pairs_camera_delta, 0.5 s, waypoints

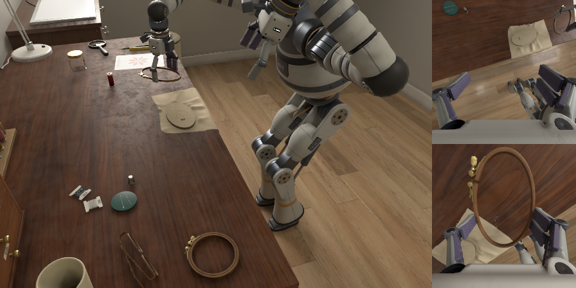R -197 -266 1252, 0 79 62, 46 -55 70, 101. L 82 -203 813, -40 60 70, 0 -76 65, 120. Camera 627, 0 -78 -62

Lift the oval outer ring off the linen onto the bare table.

R: position x=-18 y=+3 z=+65 rotation rx=+0.6 ry=-7.1 rz=-5.9 grip=-5 | L: position x=+0 y=+0 z=+0 rotation rx=-0.1 ry=+0.0 rz=+0.0
